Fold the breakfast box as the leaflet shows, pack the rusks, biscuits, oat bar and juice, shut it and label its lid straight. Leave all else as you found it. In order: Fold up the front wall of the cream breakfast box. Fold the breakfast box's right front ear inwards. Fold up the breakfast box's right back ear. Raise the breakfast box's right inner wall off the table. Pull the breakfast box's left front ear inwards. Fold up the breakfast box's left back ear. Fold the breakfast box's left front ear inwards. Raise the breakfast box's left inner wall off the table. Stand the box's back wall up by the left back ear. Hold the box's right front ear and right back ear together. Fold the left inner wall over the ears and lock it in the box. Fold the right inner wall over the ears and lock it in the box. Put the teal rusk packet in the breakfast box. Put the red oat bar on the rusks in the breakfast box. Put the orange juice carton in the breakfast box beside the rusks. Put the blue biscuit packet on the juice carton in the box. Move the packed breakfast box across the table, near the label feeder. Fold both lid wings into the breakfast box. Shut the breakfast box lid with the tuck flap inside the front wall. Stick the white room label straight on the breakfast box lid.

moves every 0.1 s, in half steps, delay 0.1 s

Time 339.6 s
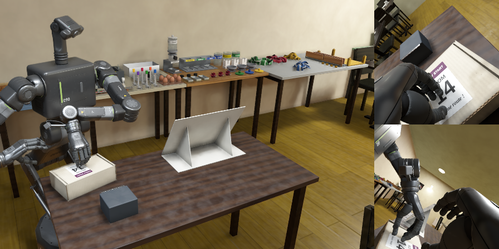C523 R353663561560557556542418539058t515510624i521583625m504584625r488584622l473586609e269665580 L383689589501600499443501582017t515470624i521437626m504437625r488437622l472435610e433650656

L517522485500500515500
L507522496502500510500
L502512500506500499500
L498510500510500489500i500498500m500498501
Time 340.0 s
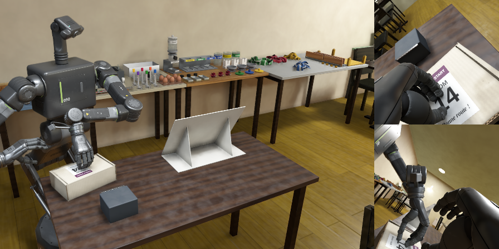C523 R354663561560557556542418539058t515510624i521583625m504584625r488584622l473586609e269665580 L385691586495600500443497582015t515470624i521439625m504439624r488437622l472435610e435651658

L496510501511500487500
L497510505503500489500i500497501m500497501
L498510509487500491500
L499510511482500494500i500496502
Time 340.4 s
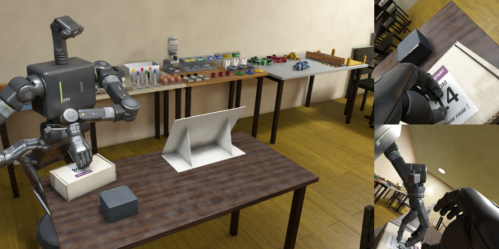C523 R353663561560557556542418539058t515510624i521583625m504584625r488584622l473586609e269665580 L385691586503600502443500582016t515470624i521439624m504438625r488437622l472435610e432649654

Li500496502m500498501
L503500503498500500500t501501501i500497501m500500501
L504484501502500501500m500501500
L504470499505500503500t501502501
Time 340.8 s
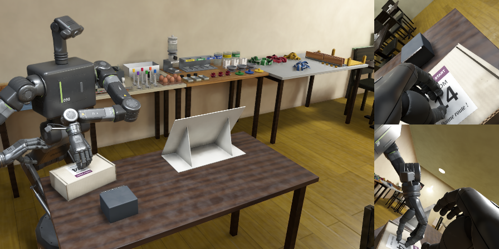C523 R353663561560557556542418539058t515510624i521583625m504584625r488584622l473586609e269665580 L385691586504600496443506582017t515468624i521436626m504436626r488437622l472435610e433650656

L502460500507500504500i500501499m500501499
L500468502i500502499
L500482502
Le501490496
